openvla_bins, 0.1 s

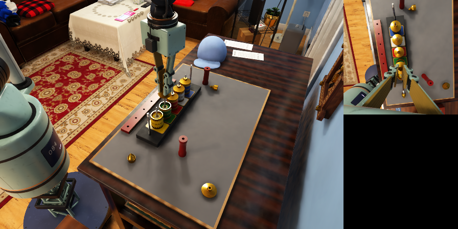R -27 -101 831, 0 71 71, 72 49 -49, 14. Camera 707, 0 -70 -71

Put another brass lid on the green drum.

128 129 128 128 128 128 13
